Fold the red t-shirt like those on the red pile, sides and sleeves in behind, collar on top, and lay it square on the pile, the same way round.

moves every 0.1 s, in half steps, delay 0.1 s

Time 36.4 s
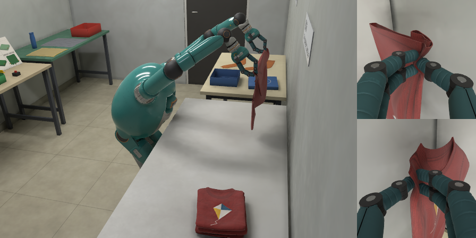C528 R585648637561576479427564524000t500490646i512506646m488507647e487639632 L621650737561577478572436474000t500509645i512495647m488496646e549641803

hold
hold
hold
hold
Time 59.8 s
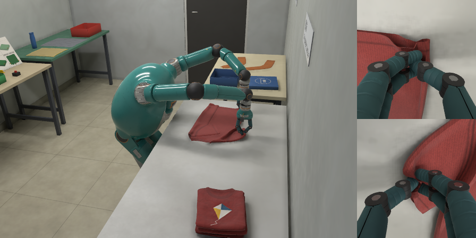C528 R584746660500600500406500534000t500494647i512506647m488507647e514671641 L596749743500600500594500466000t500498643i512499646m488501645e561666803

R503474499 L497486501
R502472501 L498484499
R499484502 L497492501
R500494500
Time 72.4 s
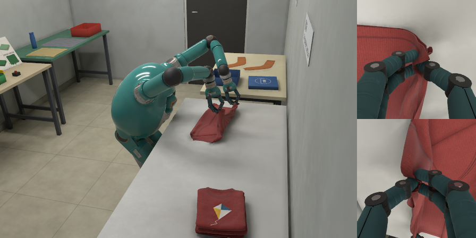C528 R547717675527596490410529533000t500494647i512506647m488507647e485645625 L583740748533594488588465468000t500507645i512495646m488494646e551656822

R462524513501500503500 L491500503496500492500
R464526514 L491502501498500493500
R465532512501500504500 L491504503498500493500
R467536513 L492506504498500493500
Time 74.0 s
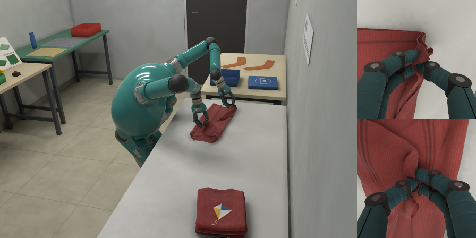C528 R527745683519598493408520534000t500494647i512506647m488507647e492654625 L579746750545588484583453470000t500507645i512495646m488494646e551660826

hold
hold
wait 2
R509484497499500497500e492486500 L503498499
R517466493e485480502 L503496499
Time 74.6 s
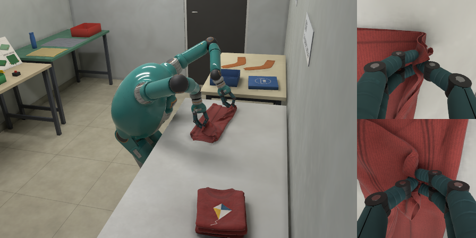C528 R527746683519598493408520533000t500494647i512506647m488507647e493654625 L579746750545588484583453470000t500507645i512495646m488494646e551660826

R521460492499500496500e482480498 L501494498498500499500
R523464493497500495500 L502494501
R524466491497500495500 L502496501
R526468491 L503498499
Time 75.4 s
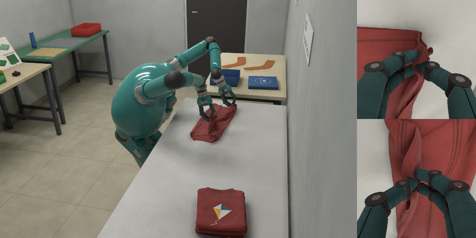C528 R537731679524597491409526533000t500494647i512506647m488507647e488649625 L580744749545588483583452470000t500507645i512495646m488494646e551659826

R529480488 L504496499
R519488493
R507500498 L502500501
R497514501
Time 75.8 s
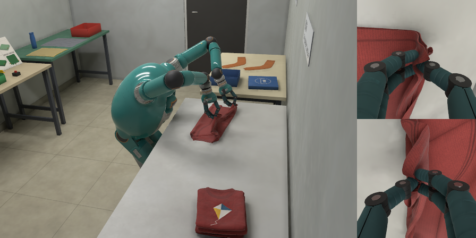C528 R543727676526596491410527533000t500494647i512506647m488507647e487648624 L581743749545588483583452470000t500507645i512495646m488494646e550659826

R488526505e505502504 L500502500
R481534507e507504504 L498504499
R479536508e508508500 L498504499
R479538508e511512499 L498504499
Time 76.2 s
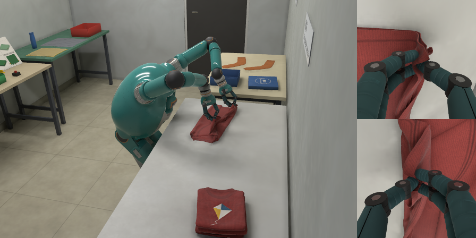C528 R541731677526596490410528533000t500494647i512506647m488507647e488649625 L581744749545588483583452470000t500507645i512495646m488494646e551660826

R481534507e510510501 L500504500
R481532507 L499504502
R481528507 L497504501
R479528508 L497506501
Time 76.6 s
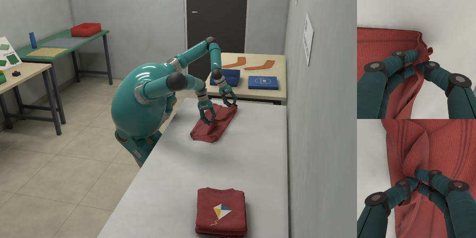C528 R537739679526596490410528533000t500494647i512506647m488507647e490652625 L580745749545588483583452470000t500507645i512495646m488494646e551660826

R479528508 L497506501
R479526506 L497504501
R486516504
hold
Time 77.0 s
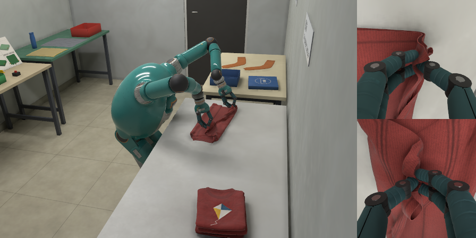C528 R533745680526596490410528533000t500494647i512506647m488507647e493654625 L580746749545588483583452470000t500507645i512495646m488494646e551661826

hold
hold
R496498501501500503500
R491498503503500505500
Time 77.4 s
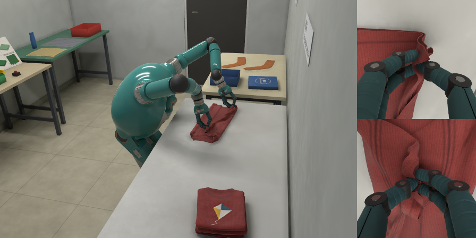C528 R532746681526596490410528533000t500494647i512506647m488507647e493655625 L580746749545588483583452470000t500507645i512495646m488494646e551661826

R488496505503500505500
R488496505501500504500
R486498504501500504500
R488498505503500505500 L500502500
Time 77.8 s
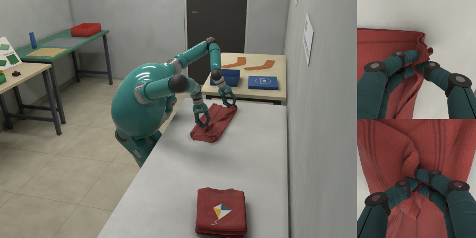C528 R529745682522597492409524533000t500494647i512506647m488507647e492654625 L580746749545588483583452470000t500507645i512495646m488494646e551661826

R493498502
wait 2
Rt500528482i500480489m500479489 Lt500475485i500519490m500520490
Rt500516490i500490494m500489494 Lt500486491i500509494m500509494
Rt500491498i500511499m500510499 Lt500509498i500488499m500489499
Rt500480499i500524500m500524500 Lt500524500i500480500m500476500
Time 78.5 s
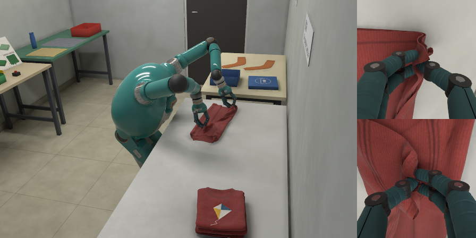C528 R528745682521598493408522533000t500494647i512506647m488507647e492654625 L580746749545588483583452470000t500508645i512495646m488494646e551661826

Rt500472500i500528501m500527501 Lt500528501i500472501m500472501
Rt500477500i500520500m500520500 Lt500520501i500479501m500481501
Rt500489500i500509500m500508500 Lt500508500i500489500
Ri500502500 Li500497500m500498500
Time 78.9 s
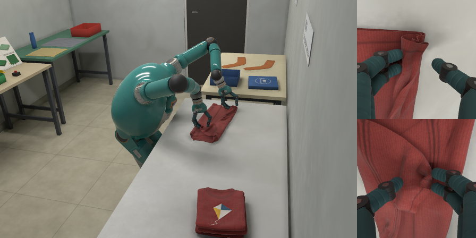C528 R528745682521598493408522533045t500469646i512531647m488531647e492654625 L580746749545588483583452470046t500533645i512470647m488469647e551661826

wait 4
L500498500
R497496501 L496496501
R496492501 L493492502e496490501
R496488501 L493490502
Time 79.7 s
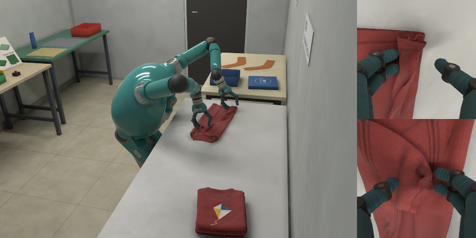C528 R528745682521598493408522533050t500466646i512533647m488533647e492654625 L580746750545588483583452470050t500535645i512467646m488467647e551661826

R497488501 L493490502
R497490501 L492490504
R497488501 L492490504
R496488501e492486504 L493490502
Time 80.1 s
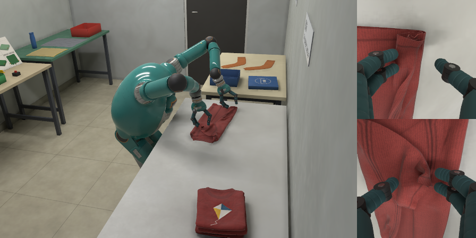C528 R527742682521598493408522534050t500466646i512533647m488533647e491653624 L578743750545588483583452470050t500535645i512467646m488467647e550659827

R496488501 L493490502
R496490501 L492492504
R497490501 L492492504
R496490501 L493490502
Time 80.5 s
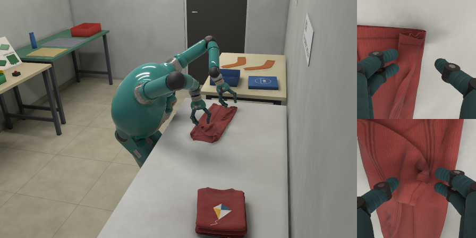C528 R526739683521598493408522534050t500466646i512533647m488533647e489650625 L576741751545588483583452470050t500535645i512467646m488467647e549658828

R496490501 L493490502
R498492499
hold
hold
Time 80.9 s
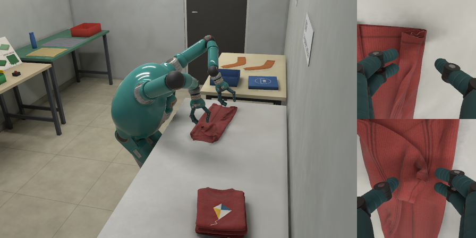C528 R525738683521598493408522533050t500466646i512533647m488533647e488649624 L575740751545588483583452470050t500535645i512467646m488467647e548658829

hold
L505500497507500513500
L510500495511500524500
L513500492511500531500
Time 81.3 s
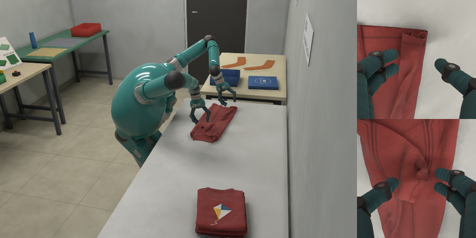C528 R525737683521598493408522534050t500466646i512533647m488533647e488649624 L576740751539591486585458469050t500535645i512467646m488467647e548657828

L511500493511500533500e510488468
L511500493511500531500
L511500491511500531500
L511502493511500531500
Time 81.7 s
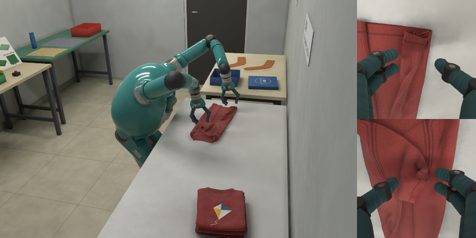C528 R526737683521598493408522534050t500466646i512533647m488533647e488650624 L578740750517598494592482466050t500535645i512467646m488467647e551655822

L513502493511500531500
L513502493511500531500
L511502493511500531500
L511502493511500531500
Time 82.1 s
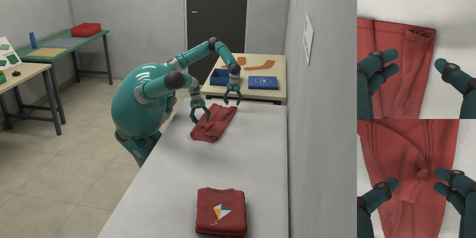C528 R526737683521598493408522534050t500466646i512533647m488533647e488650624 L580740748494600503594507466050t500535645i512467646m488467647e555657813

L511504493509500530500
L506510495507500519500
L503514499
L500516500
